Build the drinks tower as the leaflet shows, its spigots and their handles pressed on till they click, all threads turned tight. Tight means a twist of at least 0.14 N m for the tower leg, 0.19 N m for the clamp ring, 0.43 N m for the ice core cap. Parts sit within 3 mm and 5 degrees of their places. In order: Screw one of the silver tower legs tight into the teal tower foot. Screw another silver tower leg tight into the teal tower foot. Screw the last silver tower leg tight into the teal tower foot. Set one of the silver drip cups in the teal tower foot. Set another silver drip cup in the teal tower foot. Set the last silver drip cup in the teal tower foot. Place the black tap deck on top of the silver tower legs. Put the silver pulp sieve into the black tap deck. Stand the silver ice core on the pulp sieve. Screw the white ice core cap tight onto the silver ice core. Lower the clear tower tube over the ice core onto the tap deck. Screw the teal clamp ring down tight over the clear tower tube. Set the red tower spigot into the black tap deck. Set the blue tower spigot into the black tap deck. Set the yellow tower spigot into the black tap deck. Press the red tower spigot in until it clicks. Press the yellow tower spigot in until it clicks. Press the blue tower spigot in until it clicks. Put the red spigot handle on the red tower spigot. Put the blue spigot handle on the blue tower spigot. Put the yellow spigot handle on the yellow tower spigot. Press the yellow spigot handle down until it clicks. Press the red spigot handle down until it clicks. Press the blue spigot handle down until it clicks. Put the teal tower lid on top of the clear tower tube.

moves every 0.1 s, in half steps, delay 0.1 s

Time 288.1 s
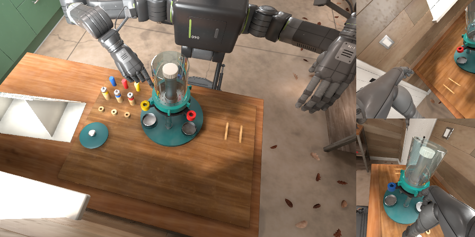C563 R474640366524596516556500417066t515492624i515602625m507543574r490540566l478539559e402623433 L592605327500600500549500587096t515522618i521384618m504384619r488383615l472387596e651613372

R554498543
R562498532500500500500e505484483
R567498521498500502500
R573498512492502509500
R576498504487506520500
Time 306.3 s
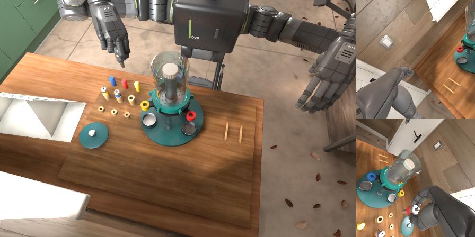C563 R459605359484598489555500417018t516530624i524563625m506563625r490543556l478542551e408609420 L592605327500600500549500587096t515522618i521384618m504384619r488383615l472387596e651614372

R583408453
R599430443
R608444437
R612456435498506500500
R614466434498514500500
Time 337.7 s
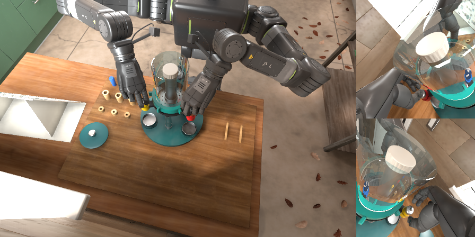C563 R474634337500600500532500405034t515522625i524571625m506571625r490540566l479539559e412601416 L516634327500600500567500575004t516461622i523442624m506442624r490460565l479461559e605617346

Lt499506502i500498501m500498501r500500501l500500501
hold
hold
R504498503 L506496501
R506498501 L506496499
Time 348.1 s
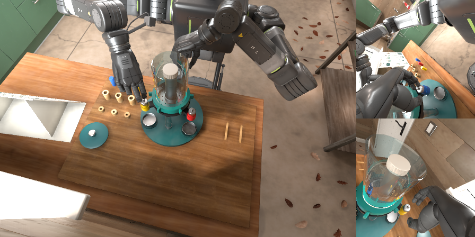C563 R471628341501600498535498406039t515520624i524574625m507574625r490540566l479539560e411602418 L513630371494598482596500472021t515472624i524435626m506435626r490459566l479461560e598621345

R449548587502488500500 L623476480511432498500
R447560587502488500500 L623474457512424498500
R449566587502488500500 L617472442512424500500
R450568585502488502500 L615470430510424502500
R450568585502486502500 L610470423510424502500
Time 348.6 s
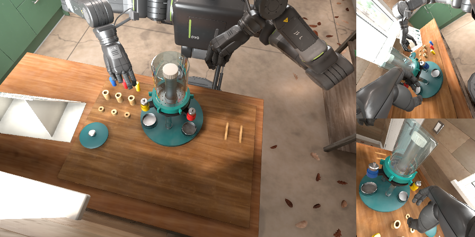C563 R458641362501600499544498410039t515520624i524574625m507574625r490540566l479539560e402615440 L541624364502599489596501528020t515471624i524436625m506436626r490459566l479461560e625616352

R450566583502486500500 L603472414510424504500
R450568583502488500500 L587476403509426506500e556494540
R455570576502488500500 L558480396507430505500e527490521
R466568561502490500500 L532486402505440505500
R478560537502492500500e518528554 L513492421503454505500
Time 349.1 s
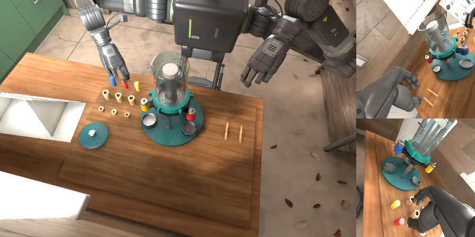C563 R446658381501600499553499415039t515520624i524574625m507574625r490540566l479539560e402629467 L562618343501600499563500577020t515471624i524436625m506436626r490459566l479461560e641615362

R489542518e510516528 L505496446502470502500
R497520506e503508509 L503498472
R500504502e502500502
Re500498498
hold
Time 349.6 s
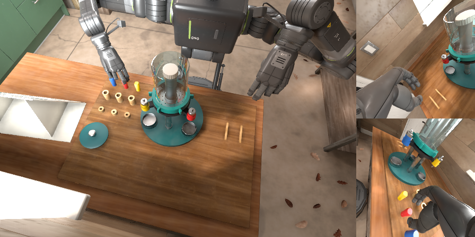C563 R443665384500600500555500416039t515520624i524574625m507574625r490540566l479539560e404632475 L563617334500600500549500587020t515471624i524436625m506436626r490459566l479461560e639614361

R502498500500498500500
hold
hold
L500500500
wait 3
R500518500t500505500i500495500m500495500
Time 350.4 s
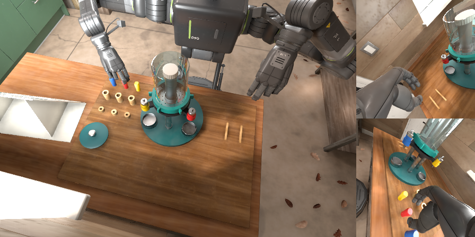C563 R443665384500600500556500417039t515520624i524574625m507574625r490540566l479539560e404632475 L563618334500600500549500587020t515471624i524436625m506436626r490459566l479461560e639615361

R500536500
R500546502t500505500i500495500m500495500
R502538502t500504500i500495500m500495500
R502522502t500504500i500495500m500495500
R502508500t500504500i500495500m500495500
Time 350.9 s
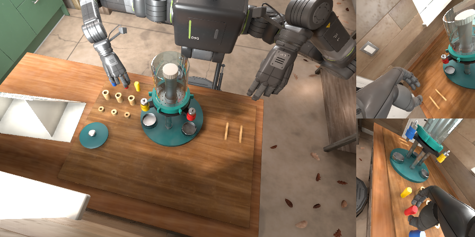C563 R443673384500600500556500417027t515525625i524567626m507568625r490540566l479539560e405632476 L563618334500600500549500587020t515471624i524436625m506436626r490459566l479461560e639615361

Rt500505500i500495500m500495500
Rt500505500i500495500m500495500
Rt500500499i500494500m500498500
Rt500505498i500498499m500499499
Rt501510497i499497498m499497498r500500498l500500498
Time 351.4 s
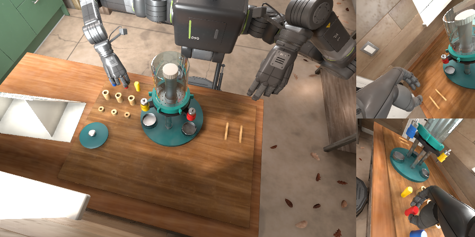C563 R443674384500600500556500417018t515528625i524560626m507562626r490540566l479539560e405632476 L563618334500600500549500587020t515471624i524436625m506436626r490459566l479461560e639615361

R502480502t501513497i499497498m499496498r500500497
R502448500500494500500t501509498m500497499r500500497l501500497
R502416500500488500500i499495499m500496499r500500497
R502396498500484500500r500500497l501501497
R505384497500480502500t501509498i499494498m500495498r500500497
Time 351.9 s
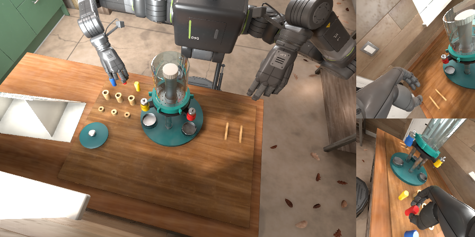C563 R443664384500600500560500420016t515531624i524562626m506562625r490540562l479539556e404632474 L563618334500600500549500587020t515471624i524436625m506436626r490459566l479461560e639615361

R507378495502478502500t501510497r500500497l500500498
R509374493502476500500t501512497i499493498m500494498r500501497l500500498
R514374490502478500500i499494498m500495498l500500498e488454427
R516376486500478500500r500501498l500501498e492442426 Le504496503
R521376481500478500500e500432425
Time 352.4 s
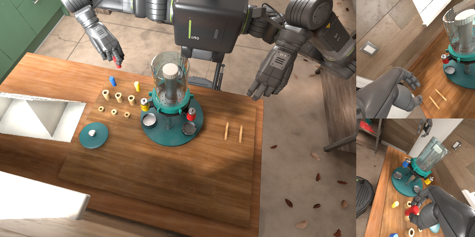C563 R445634382499600500573501432016t515531624i524561625m506562625r490541558l479540553e401625460 L562618333500600500549500587020t515471624i524436625m506436626r490459566l479461560e639614361

R528382476502476500500
R536386467502476502500r499501499l500501499
R548394455500476502500
R560408445500478500500
R571422437500478500500
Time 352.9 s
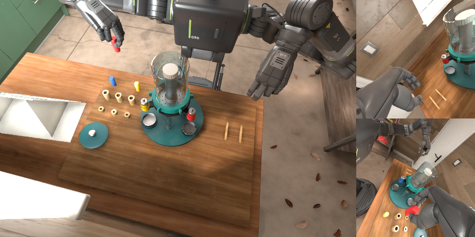C563 R453607374499600500585501448016t515531624i524561625m506562625r490542556l478541551e403608440 L563618333500600500549500587020t515471624i524436625m506436626r490459566l479461560e639614361

R578432430500478500500e550430403
R583440426500478500500e560434405
R585444429500478500500e568440408
R587446429500478500500e578446407
R589448429498478500500e586450411
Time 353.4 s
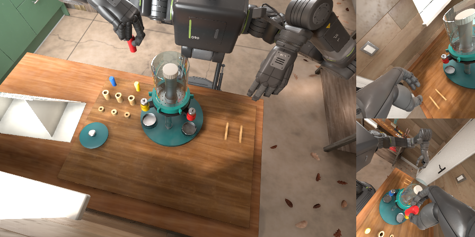C563 R473592357499600501593502464016t515531624i524561625m506562625r490542556l478541551e416591416 L563618333500600500549500587020t515471624i524436625m506436626r490459566l479461560e639614361

R591454430498478502500e597456413
R595460430498476502500e607460416
R597466431500478502500e620466420
R598470431500478500500e634470425
R596488437500478500500e635484433
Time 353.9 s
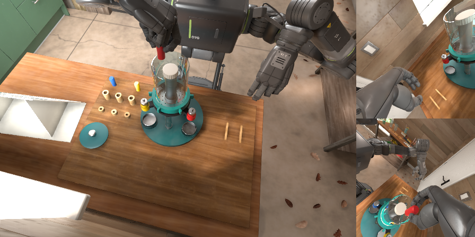C563 R495582340498600501598503483016t515531624i524561625m506562625r490542556l478541551e441580396 L563618333500600500549500587020t515471624i524436625m506436626r490459566l479461560e639614361

R586512443498478500500e614500446
R568548456498480500500e566522456
R548582469498480500500e514542462
R532608481500482500500e477556470
R518618487500486500500e460560475
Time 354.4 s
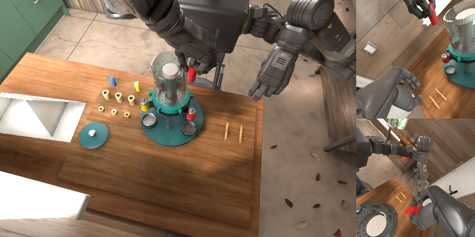C563 R514592329497600500600503501016t515531624i524561625m506562625r490542556l478541551e463582384 L563618333500600500549500587020t515471624i524436625m506436626r490459566l479461560e639614361

R511614494500492500500e452560484
R506608499e451556490
R504594503e459548493
R500578502e466542496
R500552502e480528497
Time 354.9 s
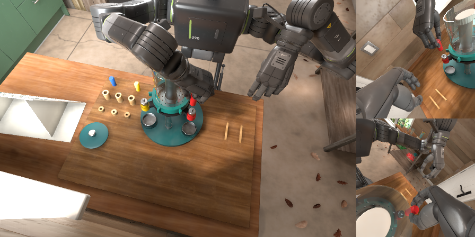C563 R516619327497600500600503506016t515531624i524561625m506562625r490542556l478541551e452595380 L563618333500600500549500587020t515471624i524436625m506436626r490459566l479461560e639614361

R500526502
hold
hold
R497496504
hold
hold
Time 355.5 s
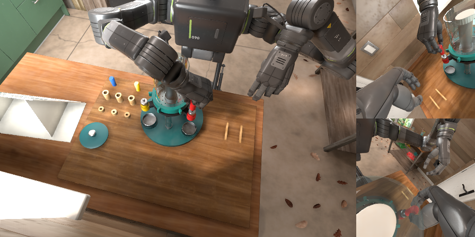C563 R517624327497600500600503506016t515531624i524561625m506562625r490542556l478541551e449599380 L563618333500600500549500587020t515471624i524436625m506436626r490459566l479461560e639614361

R497496504
R495496503
hold
hold
R497498504
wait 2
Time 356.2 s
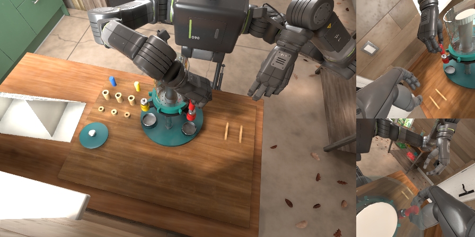C563 R516624327497600500600503506016t515531624i524561625m506562625r490542556l478541551e449599380 L563618333500600500549500587020t515471624i524436625m506436626r490459566l479461560e639614361

R499502504500500498500
R499506504
R499508504500500498500
R498508502
R498510502
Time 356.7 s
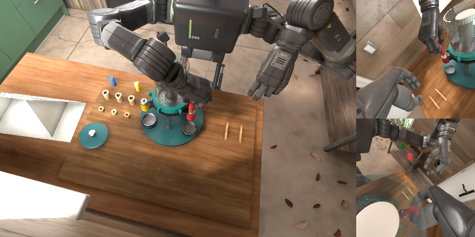C563 R516625327498600501600502506016t515531624i524561625m506562625r490542556l478541551e448600380 L563618333500600500549500587020t515471624i524436625m506436626r490459566l479461560e639614361

R498510502
R499510504
R499510504
R497508504
hold
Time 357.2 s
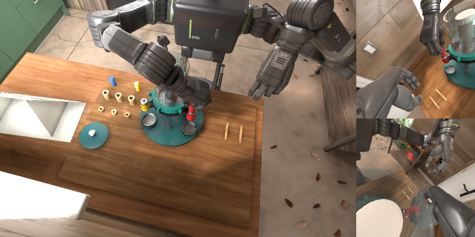C563 R516628327498600501600502506016t515531624i524561625m506562625r490542556l478541551e447602380 L563618333500600500549500587020t515471624i524436625m506436626r490459566l479461560e639614361

hold
hold
Rt501507498i499496499m500496498r500501500
Rt500501500i500499500m500499500r500501500
Rt500499500i500501500m500501500r500499500
Rt500499500i500502500m500502500r500499500
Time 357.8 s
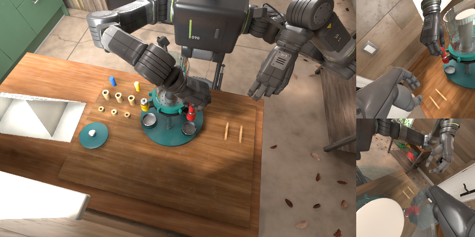C563 R516628327498600501600502506017t515530624i524562625m507562625r490543556l478541551e447602380 L563618333500600500549500587020t515471624i524436625m506436626r490459566l479461560e639614361

Rt500498500i500502500m500502500
Rt500498500i500503500m500503500
Rt500493500i500508500m500507500r500499502l500499501
Rt500492500i500509500m500509500r500499504l500499503
Ri500507500
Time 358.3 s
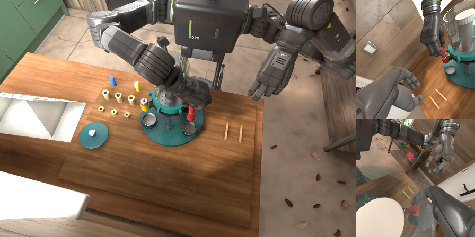C563 R516628327498600501600502506026t515526624i524566625m507567625r490541557l478541551e447602380 L563618333500600500549500587020t515471624i524436625m506436626r490459566l479461560e639614361

Rr500500506l501499506
hold
Rr500500504l500500503
Rr500500502l500500502
Rr500500502
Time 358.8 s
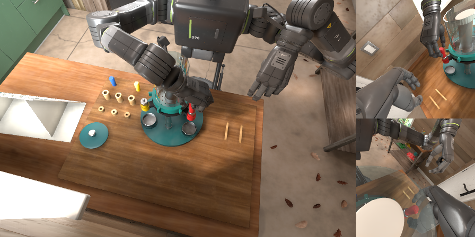C563 R516628327498600501600502506039t515520624i524573625m507574625r490540564l479539558e447602380 L563618333500600500549500587020t515471624i524436625m506436626r490459566l479461560e639614361

R500496502
hold
R498482502
R497450504
R499416504e530460503
R499390504e543444507
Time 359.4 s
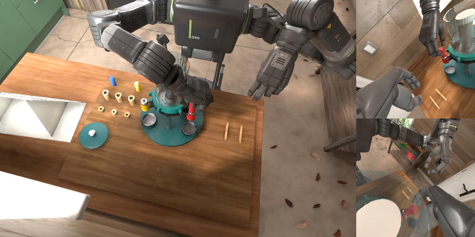C563 R516625327498600501600502506039t515520624i524573625m507574625r490540566l478539559e448600380 L563618333500600500549500587020t515471624i524436625m506436626r490459566l479461560e639614361

R497378506e556440507
R492374509e563440508
R484374512498502500500e567438509
R473382518498504500500e558442520
R457404527498510500500
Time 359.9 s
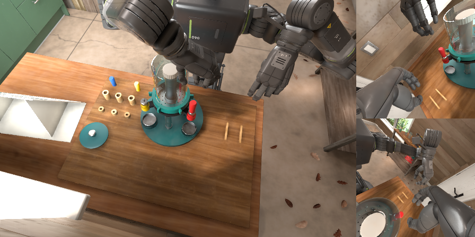C563 R515597328498600500600502505039t515520624i524573625m507574625r490540566l478539559e461586382 L563618333500600500549500587020t515471624i524436625m506436626r490459566l479461560e639614361

R439448539498514500500
R419490548496518499500
R405524557496522499500e359522558 L495498503
R400538567496524499500e356528574
R399540573496524501500
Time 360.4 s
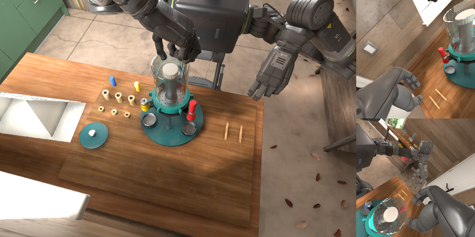C563 R500586336499600498600501493039t515520624i524573625m507574625r490540566l478539559e447582391 L563618333500600500549500587020t515471624i524436625m506436626r490459566l479461560e639614361

R403534575496524501500
R403534575496524501500
R402534577496526501500e409544599
R402532577496524501500e422540605
R404528579496524501500e434542603
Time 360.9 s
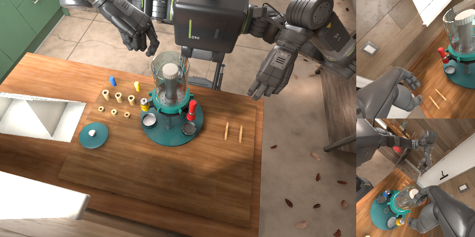C563 R475596353497600494596501473039t515520624i524573625m507574625r490540566l478539559e419592411 L563618334500600500549500587020t515471624i524436625m506436626r490459566l479461560e639614361

R406526580496524501500
R405526582496524501500
R407528582496524501500
R412536579497524504500
R419554572497526504500
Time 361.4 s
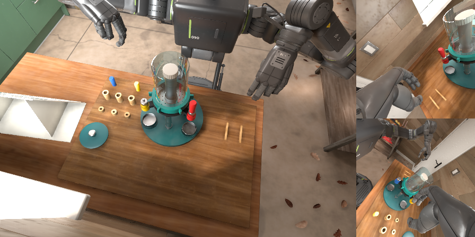C563 R451603371495599491589500454039t515520624i524573625m507574625r490540566l478539559e404605436 L563618334500600500549500587020t515471624i524436625m506436626r490459566l479461560e639614361

R431576562497524504500
R445596550497524504500
R459608540497524504500
R471616530495524503500
R480618521495524503500
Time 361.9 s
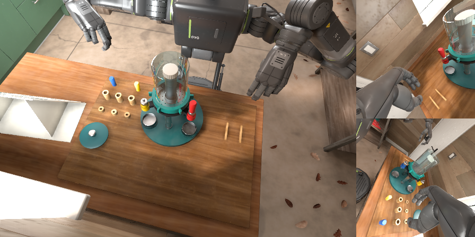C563 R434623385490599489577501436039t515520624i524573625m507574625r490540566l478539559e401623459 L562618334500600500549500587020t515471624i524436625m506436626r490459566l479461560e639614361

R487622516497524504500e523560583 Le500502500
R492618511497524504500e527552571
R497610508495522503500e528542561
R499598506497520504500e526528553
R499584504497516504500
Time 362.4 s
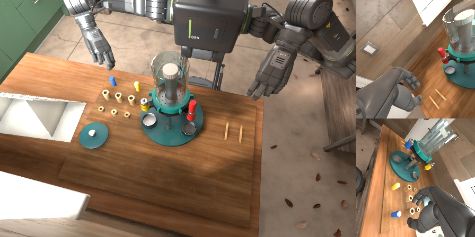C563 R430652388486598489563500422039t515520624i524573625m507574625r490540566l478539559e406636479 L562618334500600500549500587020t515471624i524436625m506436626r490459566l479461560e639614361

R502562502498512502500
R502534500
hold
hold
hold
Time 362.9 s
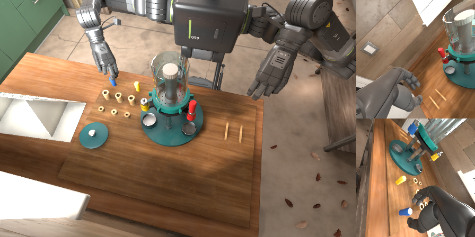C563 R430665389484598489556500417039t515520624i524573625m507574625r490540566l478539559e409638485 L563618334500600500549500587020t515471624i524436625m506436626r490459566l479461560e639615361

hold
hold
R504498499500502500500
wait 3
R498518498t500504500i500496500m500496500
R497538495t500505500i500495500m500495500
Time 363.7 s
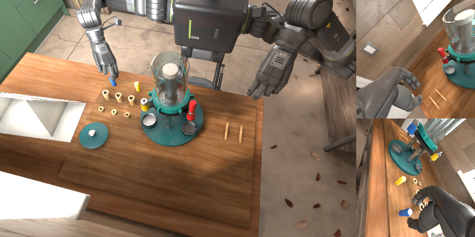C563 R431665388484598489555500417039t515520624i524573625m507574625r490540566l478539559e409638485 L563618334500600500549500587020t515471624i524436625m506436626r490459566l479461560e639615361

R495548495t500505500i500495500m500495500
R494538497t500505500i500495500m500495500
R496522499t500504500i500495500m500495500
R500508500t500504500i500494500m500495500
Rt500505500i500494500m500495500
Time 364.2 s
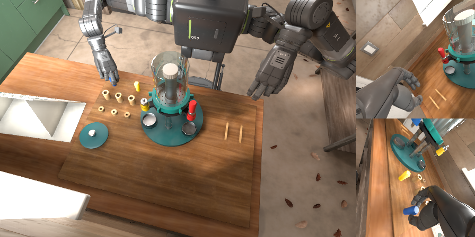C563 R429674387484598489555500417023t515527624i524565626m507565625r490540566l478539559e410638487 L563618334500600500549500587020t515471624i524436625m506436626r490459566l479461560e639615361

Ri500494500m500495500
Rt500499500m500499500
Rt501505498i499498499m500498499r500500499
Rt501512497i499497498m499497498r500500497l501500498
R506482501500496500500t501512497e499506496
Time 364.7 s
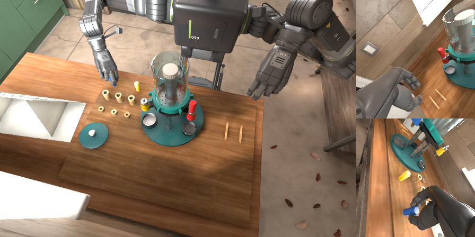C563 R429674387484598489555500416018t515529624i524560626m507562625r490540566l478539559e410638487 L563618334500600500549500587020t515471624i524436625m506436626r490459566l479461560e639615361

R516452501500488500500i499495499m500496499r500500497l501500497e492506487
R540426503500478502500t501509498r500500497
R568416505500470502500i499494498m500495498r500500497l501500498
R590418507502464502500r500500497l500500498
R602420507502462500500t501511497i499494498r500500497l500500498
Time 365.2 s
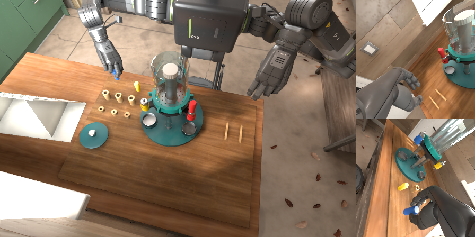C563 R438661388485598486567500426016t515530624i524561625m506562625r490540561l479539555e407637482 L562618334500600500549500587020t515471624i524436625m506436626r490459566l479461560e639614361

R607424505502460500500t501512496m500495498l500500498
R607426503500462500500t501513496i499494498r500501497l500501498
R605428501500460500500l500501498
R606426497500462500500m500494498
R605426491502460500500r499501499l500501499
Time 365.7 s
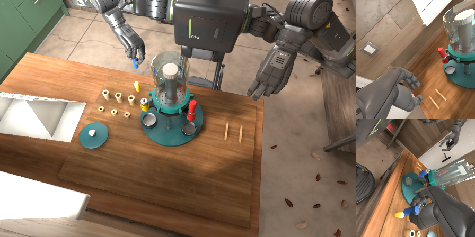C563 R463643389488598483588502452016t515531624i524561625m506562625r490541557l479540552e401626464 L563618334500600500549500587020t515471624i524436625m506436626r490459566l479461560e639614361

R604424483502460500500e504410387
R598426470500462498500
R594424457500462500500i498493498r500502499l500501499
R588428444500466500500
R584434433500472500500
